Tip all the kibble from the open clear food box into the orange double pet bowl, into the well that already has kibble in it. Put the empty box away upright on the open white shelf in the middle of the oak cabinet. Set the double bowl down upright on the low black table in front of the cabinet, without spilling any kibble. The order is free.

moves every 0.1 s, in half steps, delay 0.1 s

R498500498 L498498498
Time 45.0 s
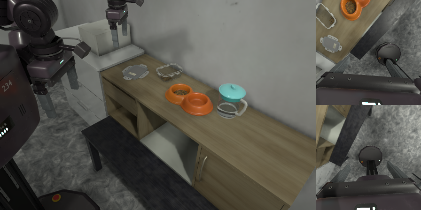C539 R441591366500600500482500402110e391521301 L464597475500600500482500402110e388531471

R498504498 L498504498
R498518498e502518502 L498518498e502518502
R498534498e502536502 L498534498e502536502
R497546496e504544499 L497544496e502546502
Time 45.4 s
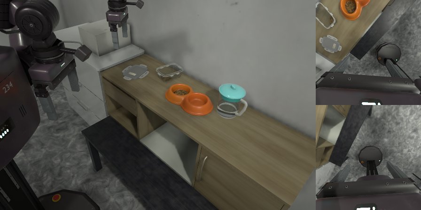C539 R441595366500600500482500402110e391522301 L464601475500600500482500402110e388532471

R498548498e506544499 L498546498e501546504
R496544499e502542502 L496542499e502544502
R496534499e497540505 L496534499e503538495
R496520499e493530505 L498518498e502528491
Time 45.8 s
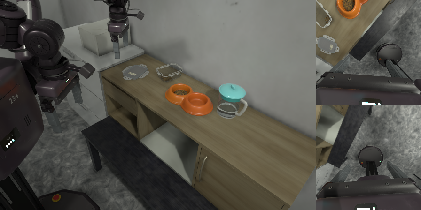C539 R441604366500600500482500402110e392532301 L464610475500600500482500402110e388542472

L497504496
hold
hold
hold
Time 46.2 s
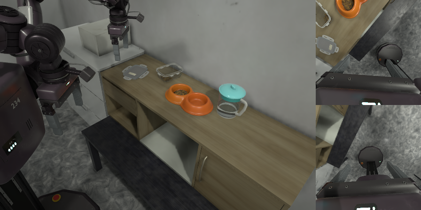C539 R441606366500600500482500402110e391536302 L464612475500600500482500402110e388546471

hold
L506508509501498496460
L518518519504494491460
R498498498 L533530534505488485460
L546542548506484478500
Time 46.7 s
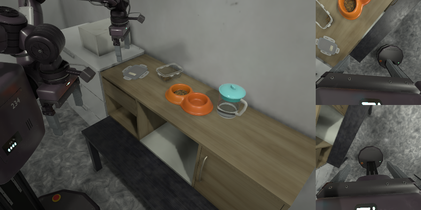C539 R441606366500600500482500402110e391536302 L466614477503600501484502401110e388548473

L554550557509482474460
R498500498 L558552560511482473460
L558552560511480471462
L559552562510480469500
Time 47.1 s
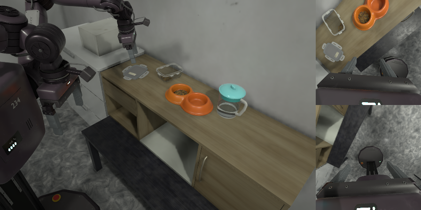C539 R441606367500600500482500402110e391536302 L478625489519598508498509400063e389556483

L559552562510480469500e510540529
L559552564513480471500
L559550564513480471500
L557550564510480469500
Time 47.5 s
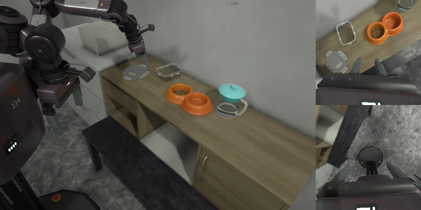C539 R441606366500600500482500402110e391536301 L491637503538591520516515402040e391565490

L557550564510480469500
L557550564511478471500
L555550565511480471500
L555548563511480471500e536550518
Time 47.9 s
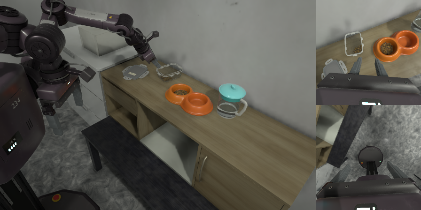C539 R441606366500600500482500402110e391536301 L504649518551579533534517407040e396576495

L552546559511482473500
L547542554510484476500
L535530542509486482500
L520518529506492487500
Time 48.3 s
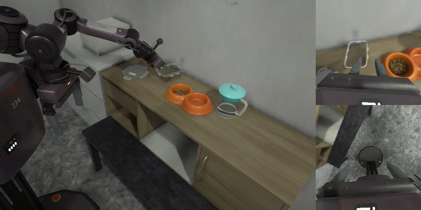C539 R441606366500600500482500402110e391536301 L516660531560566546549515414040e403588499

L507506513503496493500
hold
L498496498
hold
